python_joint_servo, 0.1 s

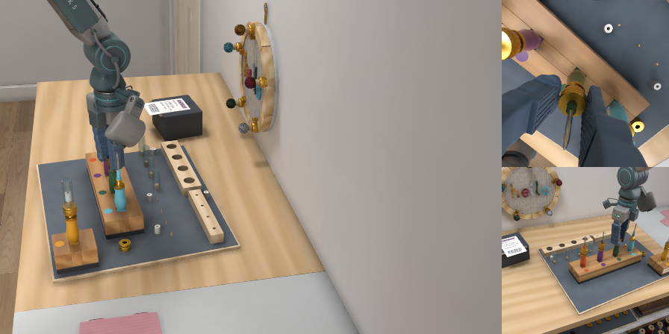R joints -24 35 114 0 30 165, 483 198 132, 0 0 -100, 63 -78 0, 25. Torso joints 249. Base. Camera 625 -1000 822, 11 86 -51, 99 -10 4
arm.servo_j([-0.412, 0.613, 1.993, -0.003, 0.531, 2.874])
arm.gripper.move(0.025)
torso.move(0.249)
base.move(0.000, 0.000, 0.000)

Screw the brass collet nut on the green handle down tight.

arm.servo_j([-0.412, 0.614, 1.991, -0.003, 0.533, 2.870])
arm.gripper.move(0.036)
